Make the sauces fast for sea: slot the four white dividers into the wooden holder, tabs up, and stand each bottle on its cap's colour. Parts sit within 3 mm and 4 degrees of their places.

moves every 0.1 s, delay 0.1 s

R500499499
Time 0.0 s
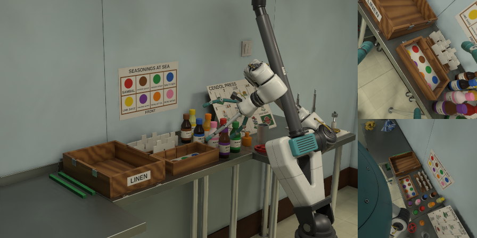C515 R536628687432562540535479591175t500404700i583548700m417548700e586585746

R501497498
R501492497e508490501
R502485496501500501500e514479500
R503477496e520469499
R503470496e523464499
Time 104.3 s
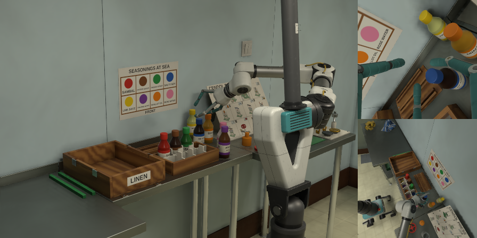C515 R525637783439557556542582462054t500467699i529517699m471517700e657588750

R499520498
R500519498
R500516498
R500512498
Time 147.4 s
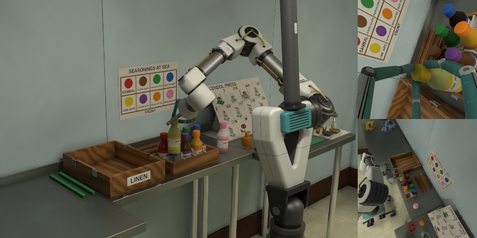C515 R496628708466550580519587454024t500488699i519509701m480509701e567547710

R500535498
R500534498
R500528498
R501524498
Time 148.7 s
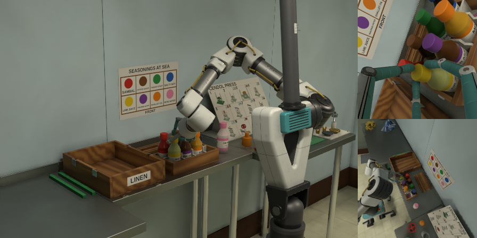C515 R496645708466550580519587454033t500483699i523512700m477511700e559556710

Rt500491498i512506499m488506499
Rt500488500i509505499m490506499
Rt500485501i502502499m498503499
Ri499501500m501502500
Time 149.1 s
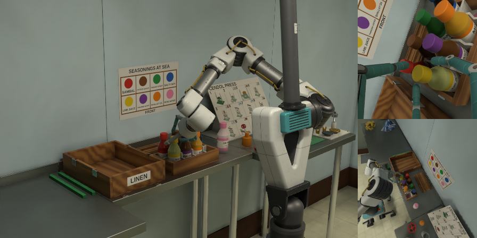C515 R496645708466550580519587454059t500469699i534518700m466518700e559556710

hold
hold
Rm501500500
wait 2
R500493499t500502500i496498499m504498499
R500487499t500511498i486492497m514492497
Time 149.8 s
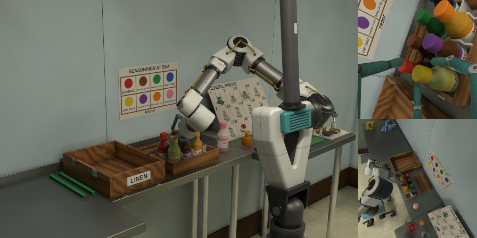C515 R496645708466550580519587454057t500465699i531517700m469518700e559556710

R501478500t500504500i495497499m505497499
R504473503500499499500t500499501i502502501m498501501
R511472511500497499500m493504502e529478514
R519474520499495499500e540479524
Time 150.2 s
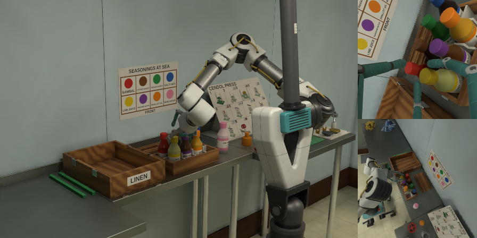C515 R497637709465550579521587454052t500467700i528516700m472516700e564551712

R529478531499493499500t500499500i502501500e553480535
R537482540498491499500e568484545
R544486548498489498500e582489550
R550490553498488498500e597495553
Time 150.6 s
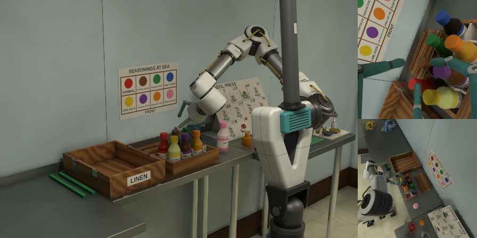C515 R507632720459552575525586455054t500467700i529517699m471517700e583545723

R552493556498488498500e609504552
R553495557498488498500e619514546
R553497556497488498500e628525538
R553498556497488498500e634537528
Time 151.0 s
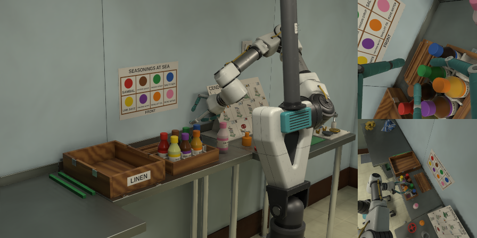C515 R523631738450555568533584457054t500467700i529517699m471517700e619548738

R552500555497488498500e636550517
R551501554498487498500e633565505
R547503550498488498500e620578497
R542505545498489499500e602587491
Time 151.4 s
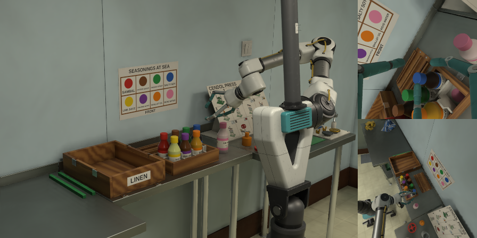C515 R539631754443558558541581459054t500467700i529517699m471517700e661565740

R535507538499491499500e580579487
R529509532499493499500e559567485
R521509523500495499500e539546486
R513510515500497499500
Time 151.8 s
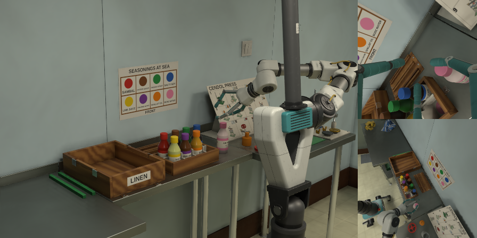C515 R549634765439560552545580461054t500467700i529517699m471517700e681586736

R507507507
hold
hold
hold
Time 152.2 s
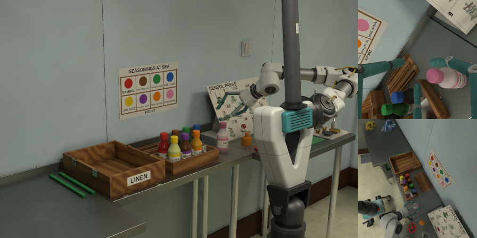C515 R551636767438560551546580462054t500467700i529517699m471517700e684589735

hold
R500503498
R500507498
R500513498
R500517499
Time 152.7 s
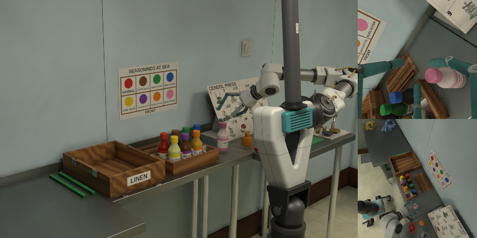C515 R551638767438560551546580462054t500467700i529517699m471517700e684590735

R500519498
R500519498
R500516498
R500512498
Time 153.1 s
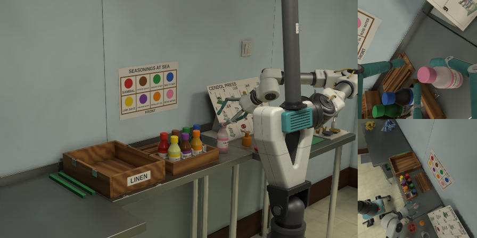C515 R551644767438560551546580462054t500467700i529517699m471517700e684592735

R500507498
R499503498
hold
hold
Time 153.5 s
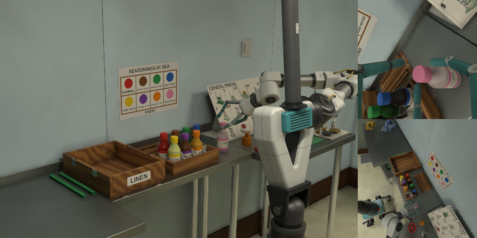C515 R551647767438560551546580462054t500467700i529517699m471517700e684592736

hold
Rt500513500i490494500m510494500
Rt500512501i487492500m514492499
Rt500512500i487492499m514492498
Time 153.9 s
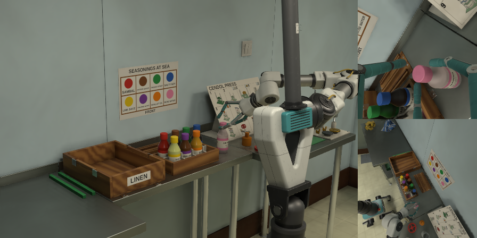C515 R551647767438560551546580462035t500477700i521512700m479512700e684592736

Rt500510499i487492498m514492497
Rt500508499i484493497m515492497
Ri485494497
Ri485496496m515495496
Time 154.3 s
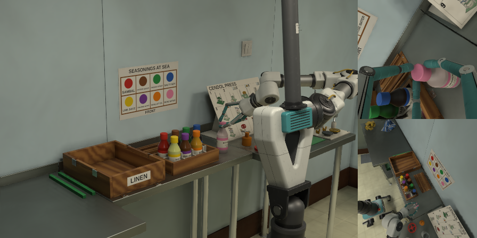C515 R551647767439560551546580462025t500486700i520508701m480508701e684592736

Rt500502500m515496496
Rt500503500
hold
hold
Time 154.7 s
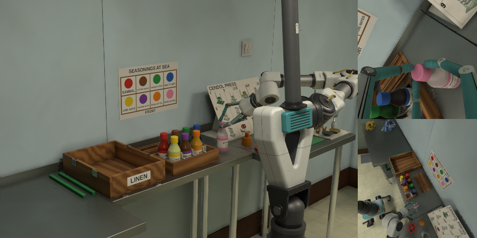C515 R551647767438560551546580462024t500487700i520509701m480509701e684592736

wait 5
R500492498
R500486498
R499477497500499501500
R498472495
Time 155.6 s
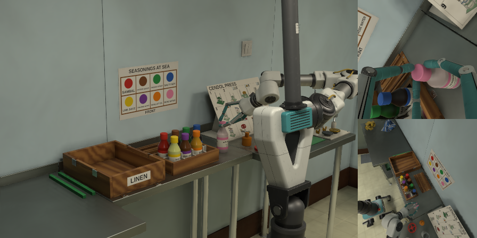C515 R551645767438560551546580462024t500487700i520509701m480509701e684592736

R495466491500496500500
R491465485500494500500
R485464478501491500500
R481464471500488500500
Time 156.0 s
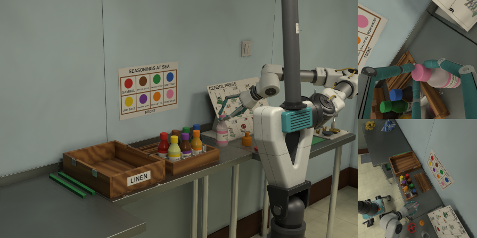C515 R549634764436560548548580464024t500487700i520509701m481509701e684590735

R476464465500486500500
R473465461500484500500
R472468460500483501500
R474473462500484501500
